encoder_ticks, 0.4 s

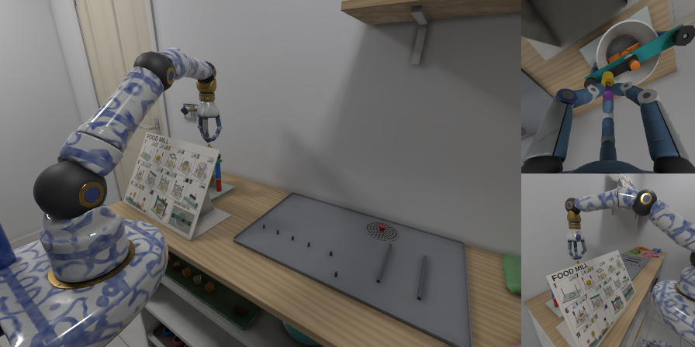R joints -13 46 15 51 -8 82 -7, 619 207 244, 0 4 -100, 86 51 2, 13, tips 0 -14 146, 12 7 146, -13 7 146. Torso joints 580. Base. Camera -94 -542 504, 76 53 -38, 57 -82 0
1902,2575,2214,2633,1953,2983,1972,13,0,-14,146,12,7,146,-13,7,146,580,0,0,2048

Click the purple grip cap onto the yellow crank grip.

1903,2568,2214,2662,1954,2961,1975,0,0,-5,142,0,1,139,-2,1,139,580,0,0,2048
